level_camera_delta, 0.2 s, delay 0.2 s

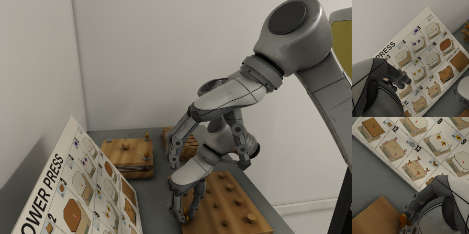R 34 422 460, 0 100 0, -92 0 -40, 8, tips 17 39 135, 26 63 136, 7 63 135, -11 43 67. L 63 197 355, 0 100 0, 100 0 5, 104, tips 9 10 133, 25 -112 135, 6 -113 135, -11 -113 131. Base. Camera 454, 1 33 94, 100 -2 0

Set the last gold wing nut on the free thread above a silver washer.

R470453535500494500492t502514495i498492497m500496498r500501495 L500500500 B500500500
